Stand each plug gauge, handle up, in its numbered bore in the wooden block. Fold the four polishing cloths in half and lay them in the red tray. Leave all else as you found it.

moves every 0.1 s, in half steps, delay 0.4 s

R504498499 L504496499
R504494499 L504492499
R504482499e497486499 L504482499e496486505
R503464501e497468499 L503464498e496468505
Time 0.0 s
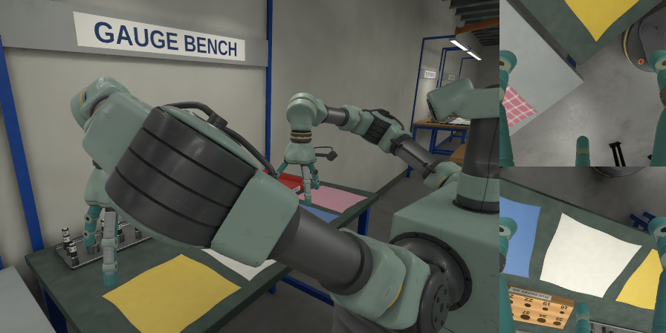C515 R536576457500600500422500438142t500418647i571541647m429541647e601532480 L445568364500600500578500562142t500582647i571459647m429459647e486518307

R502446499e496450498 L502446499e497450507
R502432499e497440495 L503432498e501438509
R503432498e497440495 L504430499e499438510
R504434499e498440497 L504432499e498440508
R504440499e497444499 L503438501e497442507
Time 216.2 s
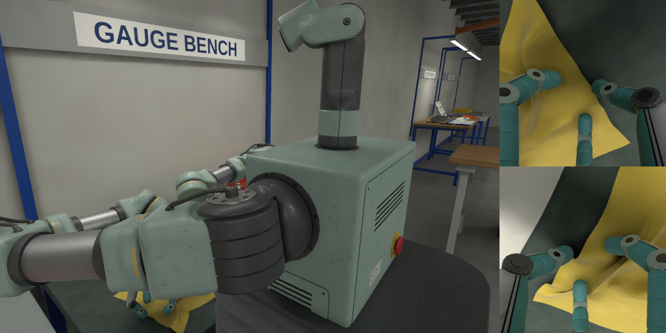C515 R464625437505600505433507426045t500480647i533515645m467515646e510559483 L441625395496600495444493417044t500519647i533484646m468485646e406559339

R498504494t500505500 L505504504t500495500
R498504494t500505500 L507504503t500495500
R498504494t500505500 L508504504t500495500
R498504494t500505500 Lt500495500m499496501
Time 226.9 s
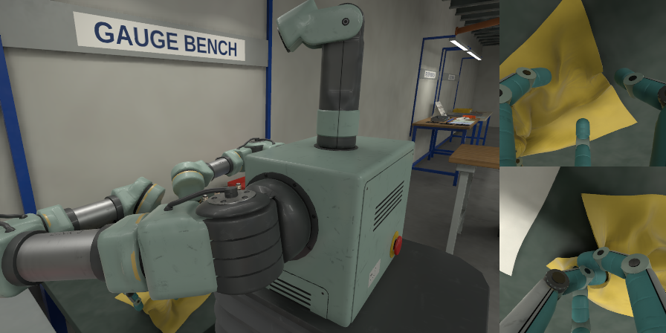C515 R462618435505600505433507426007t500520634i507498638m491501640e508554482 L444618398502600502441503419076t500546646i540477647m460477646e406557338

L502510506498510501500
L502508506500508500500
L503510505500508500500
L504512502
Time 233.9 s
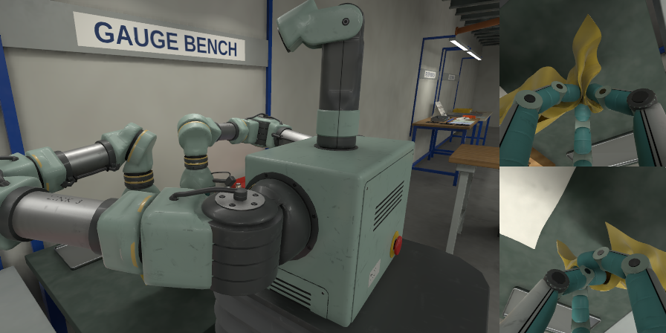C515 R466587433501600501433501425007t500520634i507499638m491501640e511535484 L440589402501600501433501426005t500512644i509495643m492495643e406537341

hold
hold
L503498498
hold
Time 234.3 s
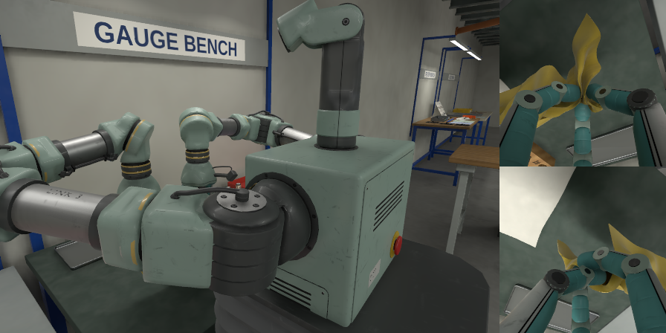C515 R466584433500600500433500425007t500520634i507499638m491501640e512534485 L439584402500600500433500426005t500512644i509494643m492495643e406534341

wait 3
R498504501 L500504500
R495514503 L497512502
R487530506 L488528503
R481546510 L480540506
R473560513 L472554509
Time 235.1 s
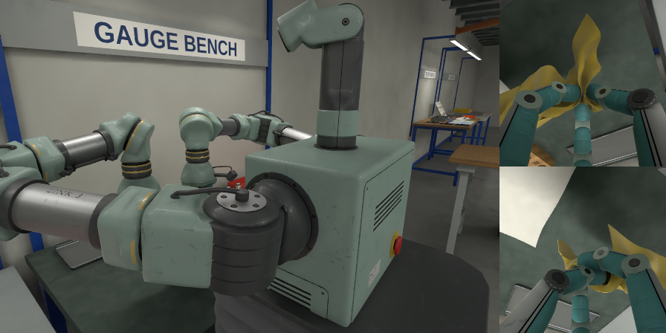C515 R466584433500600500433500425007t500520634i507499638m491501640e512534485 L439585402500600500433500426005t500512644i509494643m492495643e406534341

R468568516 L469564511e497534495
R465572516 L467570512501500502500
R465572516 L466570510
R470572513 L469570508
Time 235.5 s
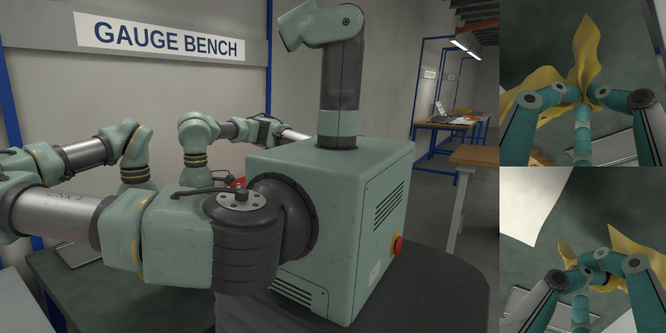C515 R464588434500600500433500426007t500520634i507499638m491501640e512536485 L437588403500600500433500426005t500512644i509494643m492495643e406536341

R476568511 L473568506
R488560503 L482560502
R496550498 L492552498
R506540491 L503542493
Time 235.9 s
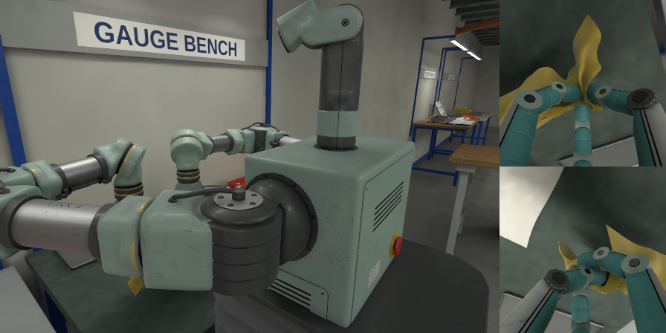C515 R458600436501600500433500425008t500520634i507499638m491501640e510543484 L431599405500600500433500426005t500512644i509494643m492495643e405542340

R514536488 L508536490t500483490
R519532485 L514532488
R522530483 L517530486
R524528482 L519528485
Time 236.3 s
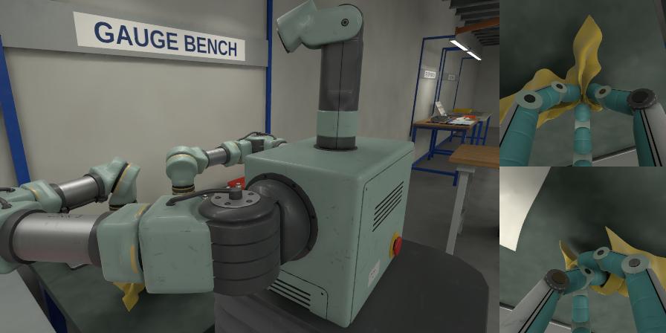C515 R455610437501600500433500425008t500520634i507499638m491501640e508550483 L428610405500600500433500426005t500512644i509494643m492495643e405548339

R524526482 L520528482
R524526482 L518528483
R524526482 L518528483
R521522484 L517524486
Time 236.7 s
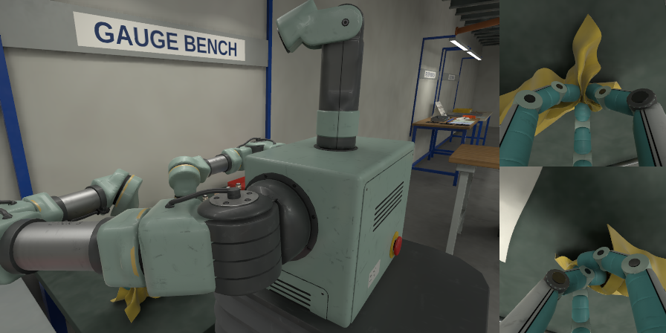C515 R457616435500600500433500425008t500520634i507499638m491501640e509555482 L429616404500600500433500426005t500512644i509494643m492495643e405552338

R517518486 L514518488
R512512492 L512510492
L507504496
R506500498
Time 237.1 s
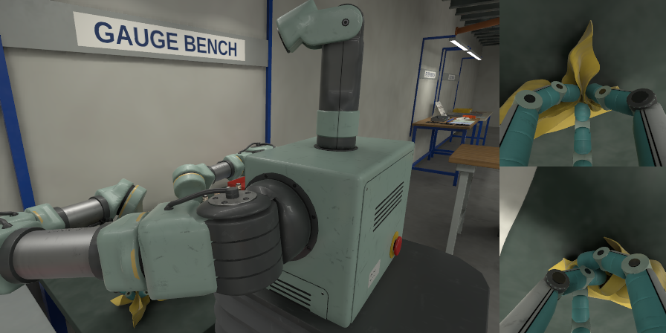C515 R460621432500600500433500425008t500520634i507499638m491501640e509558482 L432621401500600500433500426005t500512644i509494643m492495643e406556336

hold
hold
hold
hold
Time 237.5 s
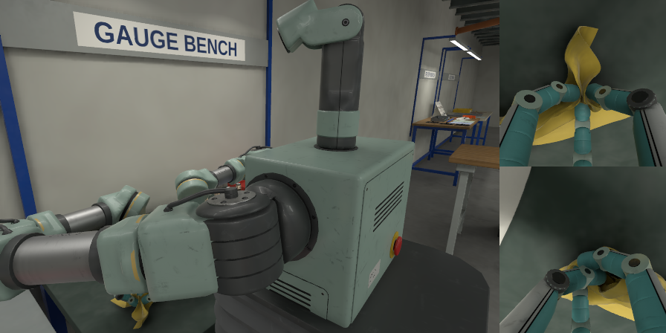C515 R462623431500600500433500425008t500520634i507499638m491501640e510561482 L433623400500600500433500426005t500512644i509494643m492495643e406558336

Rt500493504i494500497m510498494 Lt500487492i482511487m517510487
Rt500475511i508508505m496506502 Lt500504499i499501498m500500498
Rt500453513i525518508m478516506 Lt500523503i520489503m479488503
Rt500441512i527519508m472521506 Lt500529503i528484503m471483503
Rt500447506i522517504m475521503 Lt500526502i527484503m472484503
Rt500477500m487509501 Lt500512500i515491501m485491501
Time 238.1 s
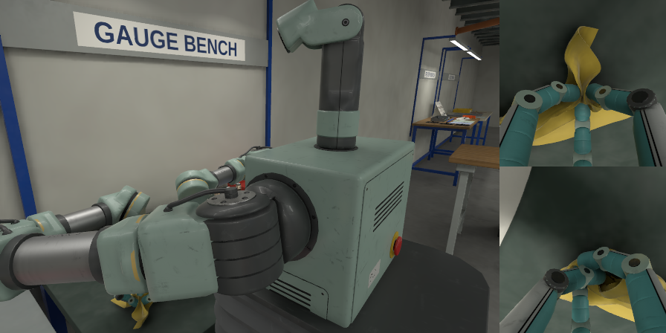C515 R462624430500600500433500425007t500518634i507499638m491501640e510561482 L433624400500600500433500426006t500513644i509494643m492495643e406558336

Rt500495499m496503500 Lm495497500
Rt500503500 Li501499500
Rm501499500
hold
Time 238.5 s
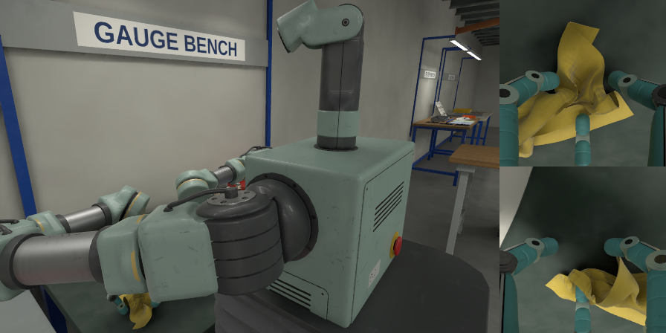C515 R462624430500600500433500425066t500457647i534518646m464521646e510561482 L433624400500600500433500426065t500542646i535480646m465480646e406558336

hold
hold
hold
hold
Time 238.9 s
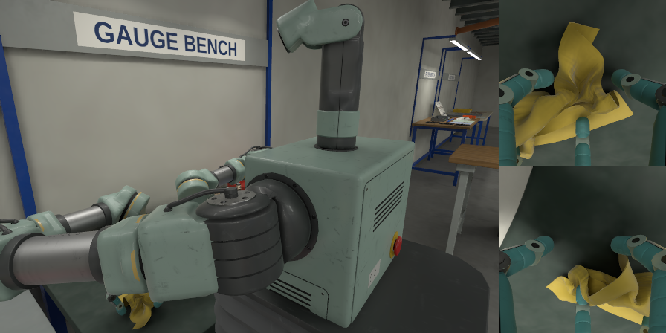C515 R462624430500600500433500425070t500457647i537521646m462522646e510561482 L433624400500600500433500426070t500543646i537478646m463479646e406558336

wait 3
R506496501 L502496496
L501496494
R508496502 L500496493
R508496502 L500496493
R509496503 L500496493
R509496503 L501496494
R509496503 L501494494
R508494502 L501494494
